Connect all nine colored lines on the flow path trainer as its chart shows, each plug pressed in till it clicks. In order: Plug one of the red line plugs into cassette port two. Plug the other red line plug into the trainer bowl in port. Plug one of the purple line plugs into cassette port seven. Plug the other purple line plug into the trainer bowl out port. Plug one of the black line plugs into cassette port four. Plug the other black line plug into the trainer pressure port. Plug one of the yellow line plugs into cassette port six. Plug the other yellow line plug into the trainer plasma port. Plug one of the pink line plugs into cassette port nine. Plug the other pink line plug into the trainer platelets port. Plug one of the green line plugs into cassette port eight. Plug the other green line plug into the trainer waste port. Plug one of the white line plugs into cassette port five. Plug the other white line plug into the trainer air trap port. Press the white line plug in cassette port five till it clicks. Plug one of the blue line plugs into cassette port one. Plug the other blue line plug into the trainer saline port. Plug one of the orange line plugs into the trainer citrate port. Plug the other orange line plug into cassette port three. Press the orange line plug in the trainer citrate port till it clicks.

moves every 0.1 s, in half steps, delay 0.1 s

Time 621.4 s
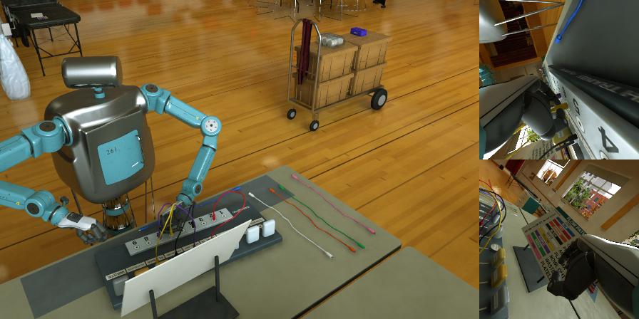C532 R388740501536593490589462475010t517530606i518565608m507544574e280692529 L431799578514553417599501517000t517464606i518442608m506454562e470721667

L509520507
hold
L509520509
hold
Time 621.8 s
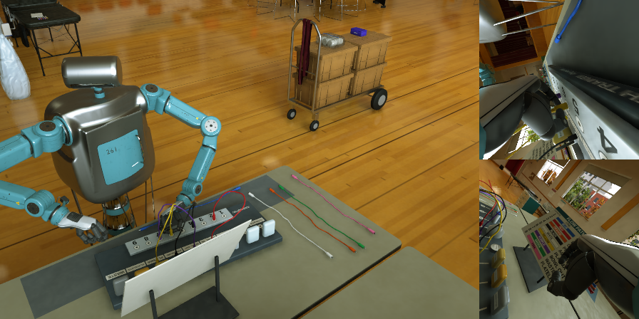C532 R388740501536593490589462475010t517530606i518565608m507544574e280692529 L431799578514553416599501517000t516464606i518442608m506454562e469721666

hold
L504508506
L502498504t503485491i503516490
L502498502t501495497i501506497
L502498502t499500500i499500500
Lt499501500i499499500
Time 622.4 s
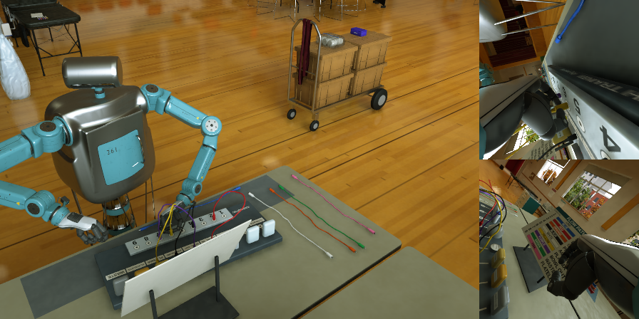C532 R388740501536593490589463475010t517530606i518565608m507544574e280692529 L431799578514554417599500517001t517464606i519442608m506454562e470721667

Lt500502500i500498499
Lt500502499i500498499
Lt500505500i500496500
Lt500503500i500497500
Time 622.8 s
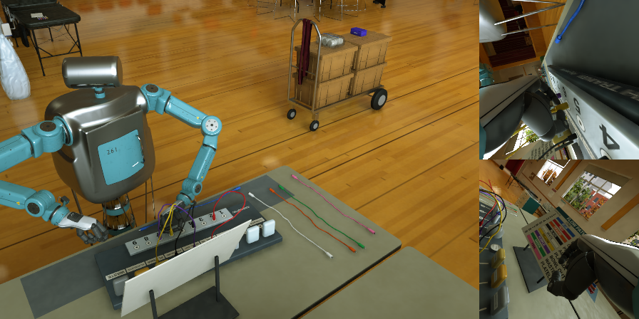C532 R388740501536593490589462475010t517530606i518565608m507544574e280692529 L431799578515554417599500517005t516467606i518439608m506454562e470721667

Lt500501500i499497500m500501502
Lt501500500m500501506
L500500502
L498498506t501501501m500500506
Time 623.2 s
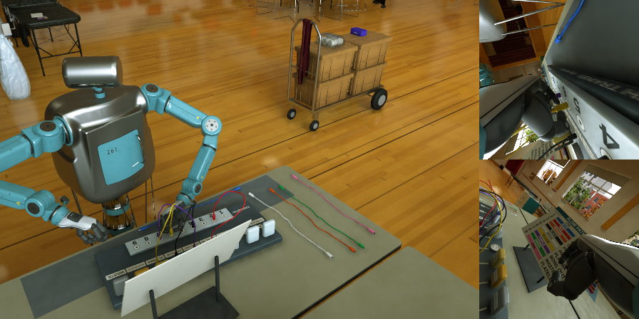C532 R388740501536593490589462475010t517530606i518565608m507544574e280692529 L431799578515554417599500517009t517469606i517435608m506456566e470721667

L497496512i500501500m500500506
L496488524m500501505
L494480536m500500502
L493464547m500500502
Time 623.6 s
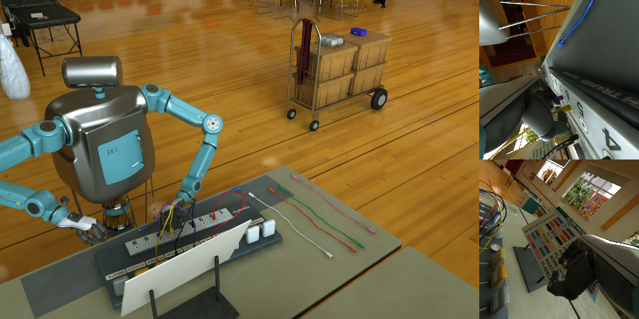C532 R388740501536593490589462475010t517530606i518565608m507544574e280692529 L430797582515554417598500517009t517470607i518436608m507456573e471721671

L491446549
L491426543
L492412535
L494406528
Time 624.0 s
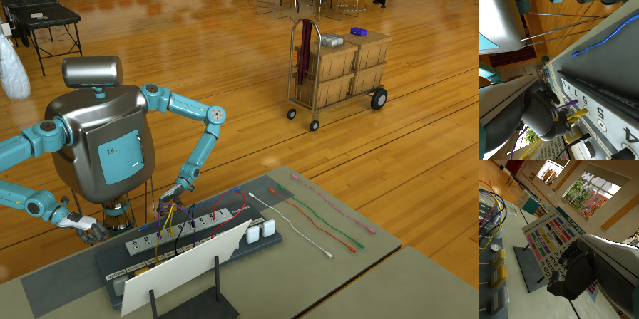C532 R388740501536593490589462475010t517530606i518565608m507544574e280692529 L429784591515554417598500517009t517470607i518436608m507456574e473717685

L496408522
L495428514
L497454508
L498480502
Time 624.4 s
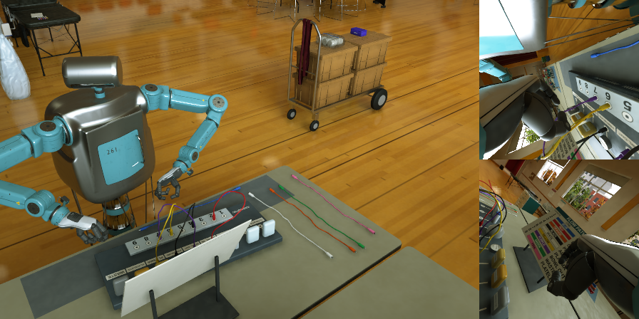C532 R388740501536593490589462475010t517530606i518565608m507544574e280692529 L428768595515554417598500517009t517470607i518436608m507456574e475708694

L500494500
hold
L500500500
L500498500
L502490498
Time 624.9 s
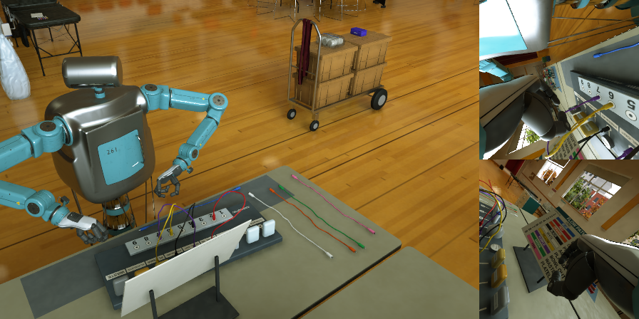C532 R388740501536593490589463475010t517530606i518565608m507544574e280692529 L428766596515554417599500517009t517470607i518436608m507456574e475706695

L506476494
L513452487
L519432481502498502500
L523420478506492506500
